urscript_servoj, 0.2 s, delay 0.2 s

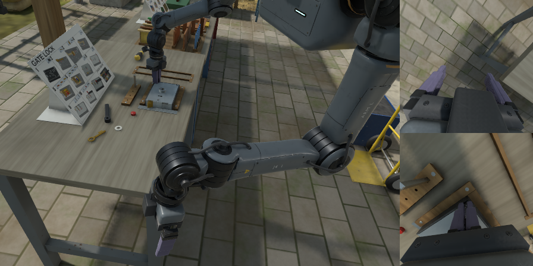R joints -7 48 7 55 -61 -32 -89, 272 -632 49, 0 0 -100, -77 -63 0, 8. L joints -5 0 1 106 2 -91 -3, 440 253 179, 18 0 -98, 0 -100 0, 94. Torso joints 700. Base. Camera 507 589 761, -29 -71 -64, -95 30 10
servoj([-0.1220, 0.8328, 0.1308, 0.9557, -1.0685, -0.5604, -1.5455]) # right
rq_move(234) # right
servoj([-0.0812, -0.0049, 0.0135, 1.8534, 0.0395, -1.5958, -0.0531]) # left
rq_move(0) # left
set_torso([0.700])
set_base([0.000, 0.000, 0.0000])

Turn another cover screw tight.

servoj([-0.1218, 0.7226, 0.3531, 0.9510, -1.0880, -0.7305, -0.9940]) # right
rq_move(255) # right
servoj([-0.0814, -0.0050, 0.0127, 1.8550, 0.0397, -1.5973, -0.0525]) # left
set_base([0.000, 0.000, -0.0001])
